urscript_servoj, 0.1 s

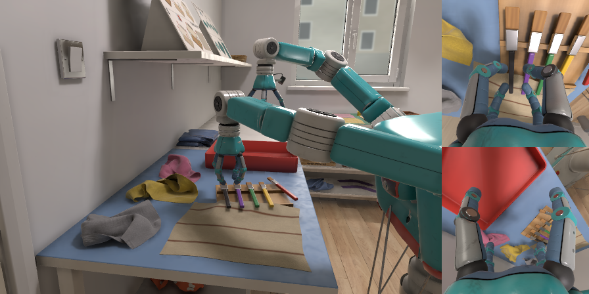R joints 142 68 -108 82 127 -98 -53, 505 -284 229, 0 0 -100, 0 100 0, 126, tips 0 -73 123, 72 0 123, 0 72 123, -72 0 123. L joints 114 18 -76 45 -79 97 -66, 585 6 71, 0 1 -100, -47 -88 0, 38, tips 0 26 123, 26 0 123, 0 -26 123, -26 0 123. Torso joints 198. Base. Camera 464 826 371, 17 -95 -24, -98 -18 0
servoj([2.4709, 1.1828, -1.8831, 1.4241, 2.2202, -1.7099, -0.9242]) # right
rq_move(0) # right
set_thumb([0.000, -0.073, 0.123]) # right
set_index([0.072, 0.000, 0.123]) # right
set_middle([0.000, 0.072, 0.123]) # right
set_ring([-0.072, 0.000, 0.123]) # right
servoj([1.9926, 0.3099, -1.3283, 0.7795, -1.3856, 1.6870, -1.1581]) # left
rq_move(179) # left
set_thumb([0.000, 0.026, 0.123]) # left
set_index([0.026, 0.000, 0.123]) # left
set_middle([0.000, -0.026, 0.123]) # left
set_ring([-0.026, 0.000, 0.123]) # left
set_torso([0.198])
set_base([0.000, 0.000, 0.0000])

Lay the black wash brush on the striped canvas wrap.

servoj([1.9715, 0.2744, -1.3390, 0.7285, -1.3998, 1.6634, -1.2192]) # left
rq_move(178) # left
set_index([0.026, 0.000, 0.124]) # left
set_middle([0.000, -0.026, 0.124]) # left
set_ring([-0.026, 0.000, 0.124]) # left
